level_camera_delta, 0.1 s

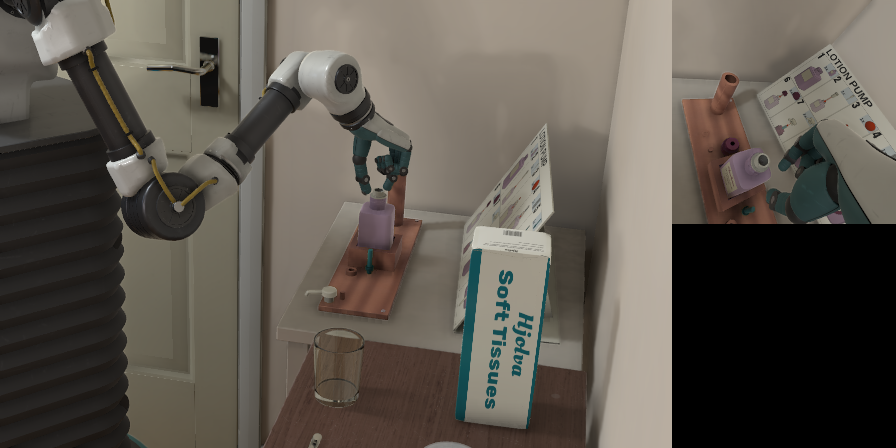R 93 667 1661, -2 100 2, 88 0 48, 12, tips 15 28 125, 15 66 125, 6 43 73, -10 40 66, -21 39 59. Base. Camera 823, 2 41 91, 100 -4 0

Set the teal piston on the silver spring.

R498510492499518500500t500500500i500500500m500501501r500499500l500500500 B500500500
